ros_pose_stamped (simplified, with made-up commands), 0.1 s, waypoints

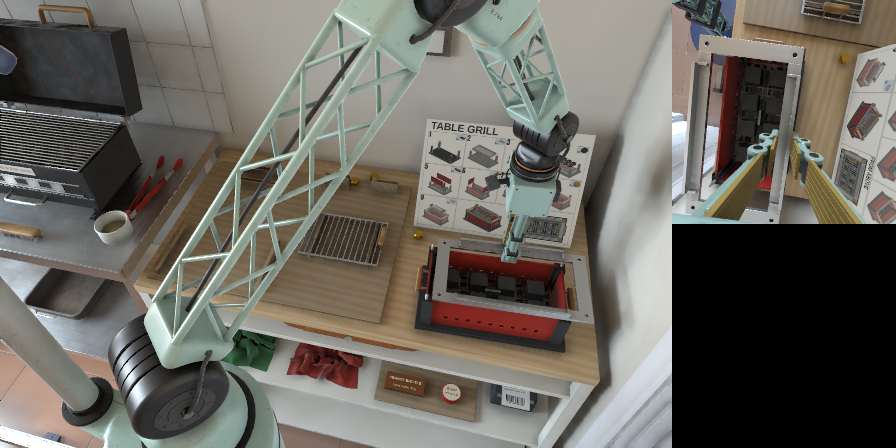R 661 -418 153, -2 -1 -100, 98 20 -2, 22. Base. Camera -176 -402 1054, 61 32 -72, 41 -91 -5
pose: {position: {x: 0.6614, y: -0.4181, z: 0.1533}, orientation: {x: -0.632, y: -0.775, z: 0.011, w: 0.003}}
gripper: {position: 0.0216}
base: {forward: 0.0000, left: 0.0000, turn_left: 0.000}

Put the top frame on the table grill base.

pose: {position: {x: 0.6686, y: -0.3951, z: 0.1433}, orientation: {x: -0.635, y: -0.772, z: 0.011, w: 0.004}}
gripper: {position: 0.0001}
base: {forward: -0.0001, left: 0.0005, turn_left: 0.001}
